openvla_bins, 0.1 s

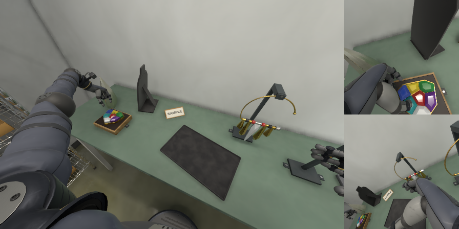R 354 117 256, -83 -14 54, 54 -46 70, 96, tips 15 -12 123, 21 106 124, 4 106 125, -13 107 122, -28 104 102. L -432 -80 759, 25 88 40, -20 45 -87, 35, tips 16 -13 124, 15 -81 126, 6 -44 74, -10 -40 66, -21 -39 59. Base. Camera 618, 0 -71 -70

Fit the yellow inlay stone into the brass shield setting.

128 128 128 128 128 128 255 128 128 128 128 128 128 128 128 128 128 128 128 128 128 128 128 128 128 128 128 128 92 128 128 128 128 128 128 128 128 128 128 128 128 128 128 128 128 128 128
